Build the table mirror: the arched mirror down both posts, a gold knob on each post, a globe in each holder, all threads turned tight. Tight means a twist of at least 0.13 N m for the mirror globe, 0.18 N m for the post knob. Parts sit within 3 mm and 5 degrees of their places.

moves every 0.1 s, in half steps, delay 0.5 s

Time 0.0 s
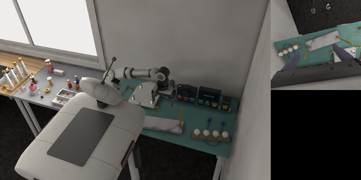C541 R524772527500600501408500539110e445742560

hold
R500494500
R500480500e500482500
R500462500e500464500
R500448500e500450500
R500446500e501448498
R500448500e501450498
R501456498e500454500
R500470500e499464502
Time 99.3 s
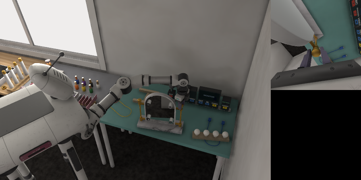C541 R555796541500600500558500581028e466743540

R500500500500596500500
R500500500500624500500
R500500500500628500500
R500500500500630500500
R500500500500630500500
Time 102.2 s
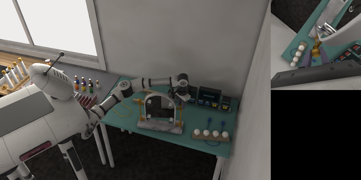C541 R555796541500600500454500589026e466753542

hold
hold
R500500500500492500500
R500500500500450500500
R500500500500404500500
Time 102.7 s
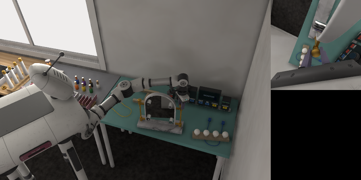C541 R555796541500600500468500595026e467753542

R500500500500378500500
R500500500500372500500
R500500500500370500500
R500500500500370500500
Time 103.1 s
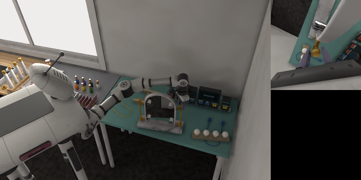C541 R555796541500600500467500594036e467753542

R500500500500370500500
R500498500500370500500
R500498500500370500500
R500500500500370500500
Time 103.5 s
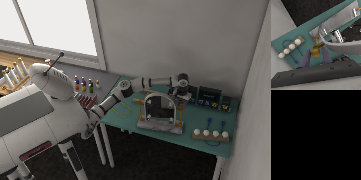C541 R555796541500600501412500548036e466752542

R500502500500370500500
R500500500500370500500
R500500500500370500500
R500500500502370501500
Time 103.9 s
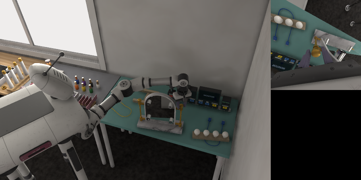C541 R555796541500600500408500461036e466751542

R500500500502370501500
R501498498501370498500
R500500500501370498500
R499500502500370500500
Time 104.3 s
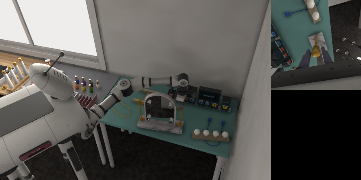C541 R555796541500600500483500401036e466749542

R500500500500370500500
R500500500500370500500
R498500499500372500500
R500500500500370500500
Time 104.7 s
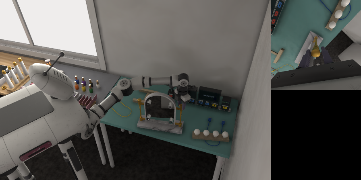C541 R556796541500600500557501418036e466747541

R500500500502370501500
R500500500502378501492
R499500502500420500500
R500500500500466500500
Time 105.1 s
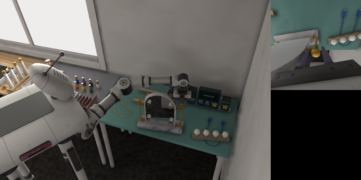C541 R555796541500600500600500504036e466745541

hold
R500500500500500500492
hold
R500500500500508500492
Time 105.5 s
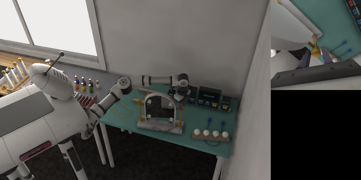C541 R555796541500600501570500572036e466743540

R500500500500550500500
R500500500500596500500
R500500500500624500500
R500500500500628500500
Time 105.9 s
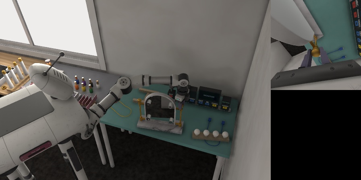C541 R555796541500600501558500581026e466743540

R500500500500630500500
R500500500499630502500
R500500500499630502500
R500500500499630502500
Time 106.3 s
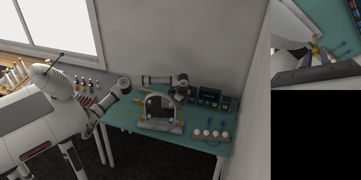C541 R555796541500600501580500559026e466744540

R500500500500630500500
R500500500500630500500
R500500500500630500500
R500500500499630502500
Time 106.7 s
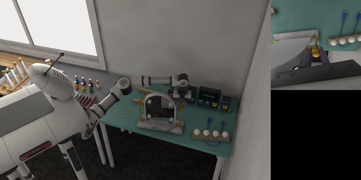C541 R555796541500600501594500465026e466746541

R500500500499630502500
R500500500499630502500
R500500500498630499500
R500500500497630500500
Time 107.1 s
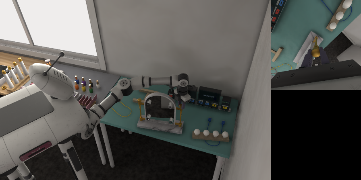C541 R555796541500600501532501405025e466748541

R500500500499630502500
R500500500500630500500
R500500500500630500500
R500500500499626502500
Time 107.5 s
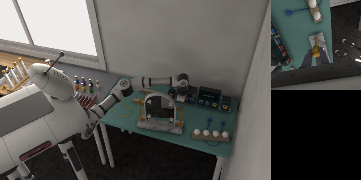C541 R555796541500600501456501410025e466749542

R500500500499610502500
R501500498500592500500
R500500497500566500500
R500500500500544500500
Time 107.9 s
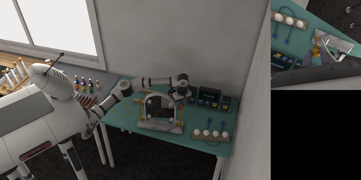C541 R555796541500600501403500478025e466751542

R500500500500524500500
hold
hold
R500500500500522500500
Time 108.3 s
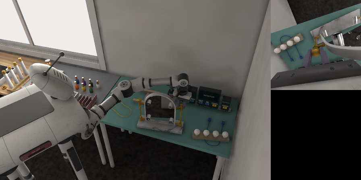C541 R555796541500600500416500555027e467752542

R500500500500540500500
R500500500500542500500
R500500500500528500500
R500500500500514500500
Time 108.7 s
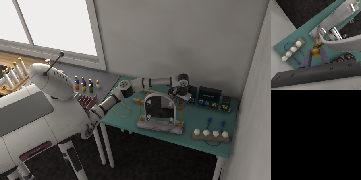C541 R555796541500600500425500566026e467752542

hold
hold
R500500500500502500515
hold
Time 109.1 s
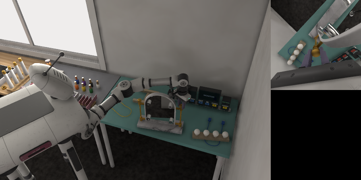C541 R555796541500600500440500580025e467752542

hold
hold
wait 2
R501498498
R499480494500498500500
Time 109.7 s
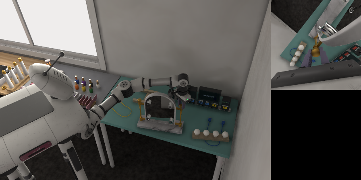C541 R555796541500600500444500583025e467752542

R497460488500492500500
R491450470498482499500
R484458449498470496500
R466480430498456496500
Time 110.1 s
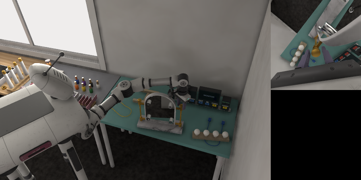C541 R555796541500600500444500583040e467752542

R446500420498448499500
R421518425498448503500
R405528436499450504500
R390534449499454504500
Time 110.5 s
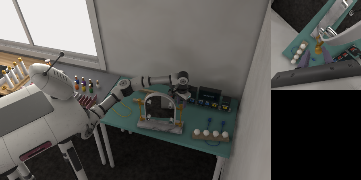C541 R554788536501600500435501576040e465748542

R384534457499458504500
R392532463498462503500
R409528467499464502500
R435522472499472502500
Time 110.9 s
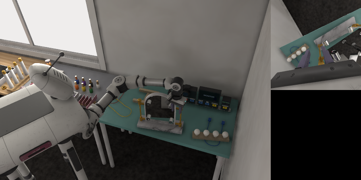C541 R543790522502600500415501553040e459747548

R458514482499480502500
R479508491499490502500
hold
hold
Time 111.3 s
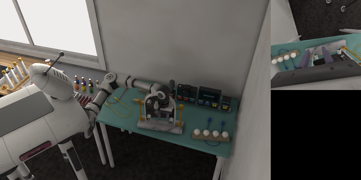C541 R522796514501600501404500527040e445746557

hold
hold
hold
B503500495
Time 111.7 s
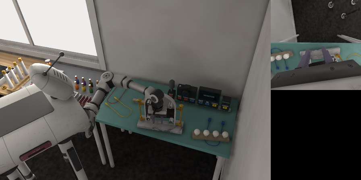C541 R514799511500600500401500515040e439746559

B508501485
B514501471
R503502500 B519501459
B524501449
B529501440
B533501432
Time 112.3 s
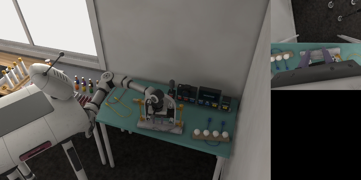C541 R516799509500600500401500517040e441746559

B536501425
B537500421
B539500418
B539500417
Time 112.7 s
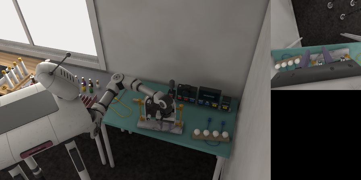C541 R530799493500600500405500530040e463746552

B539501418
B537501421
B535501426
B532500433
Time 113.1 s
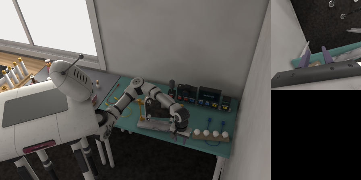C541 R546799467500600500412500547040e487746540

B528500441
B524501450
B518501461
B513501472
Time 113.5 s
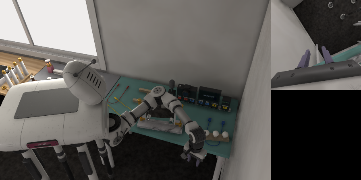C541 R559799432500600500424500565040e518746516

B507500485
hold
hold
hold
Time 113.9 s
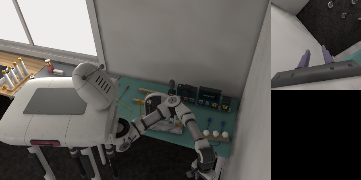C541 R563799406500600501436500577040e538746494

hold
hold
R508504519498468499514
R517506544497434500500
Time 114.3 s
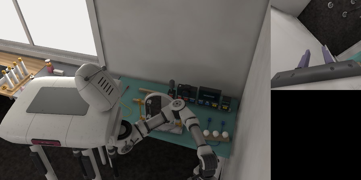C541 R564799400500600500439500579040e543746487

R528512571494406501500
R535516588492394501500
R542520605490386503500
R545520614490384503500
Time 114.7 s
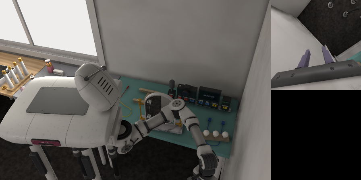C541 R564799400500600500434500575040e542746488

R547524618491384505500
R547526618491384505500
R548530617491384508500
R548532614493384509500
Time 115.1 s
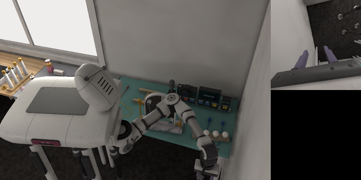C541 R571802417502600495401502515054e534745502

R546534610494386511500
R547534605496386512500
R546536600497384513500
R547538595500384513500
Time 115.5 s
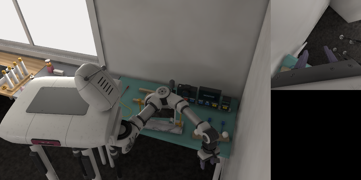C541 R579806438504599490415498447054e524745514

R550536592501384511500
R554534593503384512500
R560530593504384511500
R565526592504384511500
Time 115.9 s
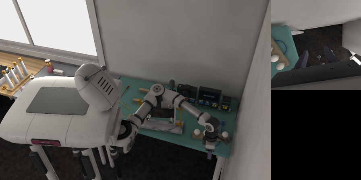C541 R589814462504599489489490401054e515746522

R574520594505384509500
R580516596505384507500
R583514595506386505500
R581516591506388505500
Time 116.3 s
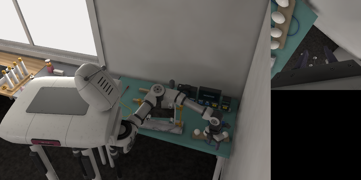C541 R599821481503600493564493423054e517746521

R573520575505396504500
R560524560503408502500
R539522538503432500500
R521518522503458500500
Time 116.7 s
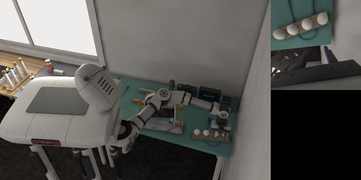C541 R612824498502600497599498483054e523749516

R509510507503480500500
hold
hold
hold
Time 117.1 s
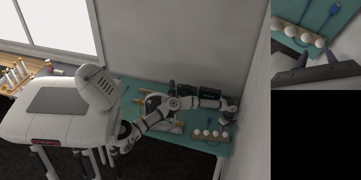C541 R626828512500600499587501549054e535758504

hold
R501516498
R502532497
R504546495
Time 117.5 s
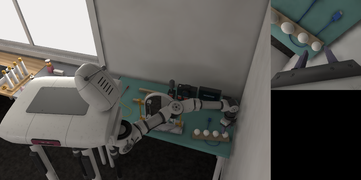C541 R627829514500600500579500561054e539761500

R504548498
R503546500
R500542500
R500530500
R500520500
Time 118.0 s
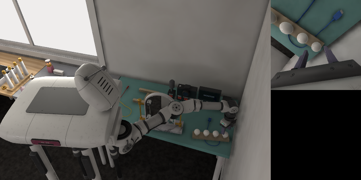C541 R628833514500600500580500561054e539764499

hold
hold
hold
R500500500500500500496
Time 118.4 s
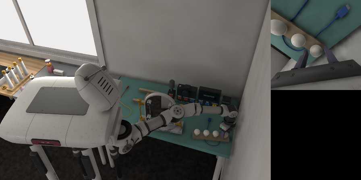C541 R628841513500600500580500561054e540769498

hold
hold
R500500500500500500496
hold
R500500500500500500496
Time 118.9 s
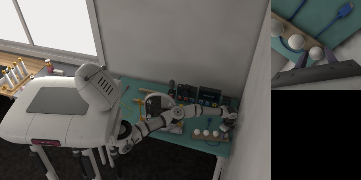C541 R628844514500600500580500561054e540770498

hold
R500500500500500500496
hold
R500500500500500500496
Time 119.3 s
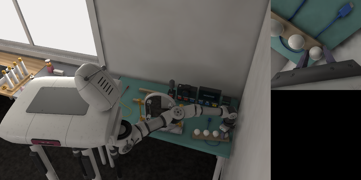C541 R628844514500600500580500561046e540770498

hold
hold
hold
R500500500500500500496
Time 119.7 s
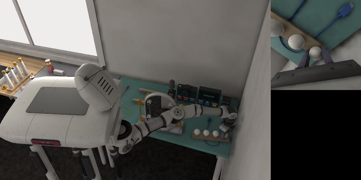C541 R628844514500600500580500561038e540770498

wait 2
R500478500
R500456497
R498432496
R496422489
R492410481499500502500
R488404470
R484398465
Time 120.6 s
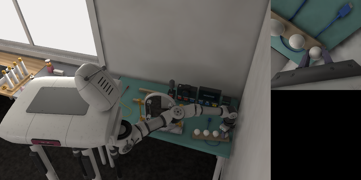C541 R628840513500600501580499560037e540768499

R482394458
R482402461
R484414465
R490438474
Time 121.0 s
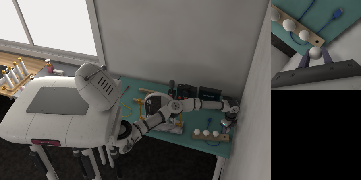C541 R627826511500600500580500560037e538760501

R494460482
R498482493
R500494497
hold
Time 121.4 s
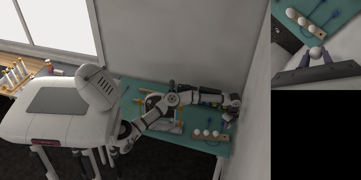C541 R624806503500600500580500560037e534746502

hold
B497501503
B489504513
B478508528
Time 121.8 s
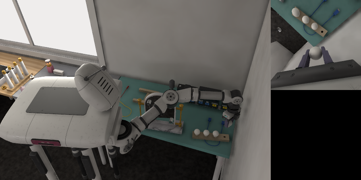C541 R622798500500600500580500560037e533741502

B465512543
B454516555
B446518565
B440520573
B437520577
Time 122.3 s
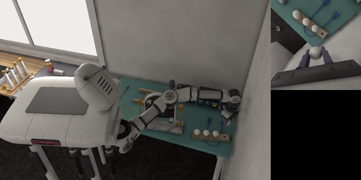C541 R618799508499600501578500563037e528741508

B436520577
B439519574
B444518569
B452516560
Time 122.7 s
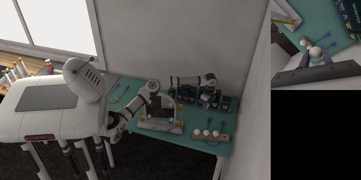C541 R592798547500600500568500574037e508741529

B461514548
B472510534
B484506519
hold
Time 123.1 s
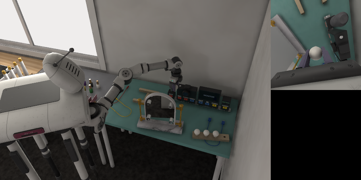C541 R545798595500600500551500586037e467741560

hold
hold
hold
hold
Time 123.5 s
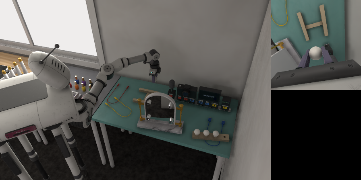C541 R513798619500600500540500592037e436741576

hold
hold
R514492476490498487500
R530482452478496473500
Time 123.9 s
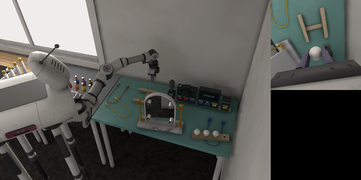C541 R513798619500600500539500592037e434741577

R541470428468494462500
R545462416462492458500
R547450407458488457500
R544440405455486457500
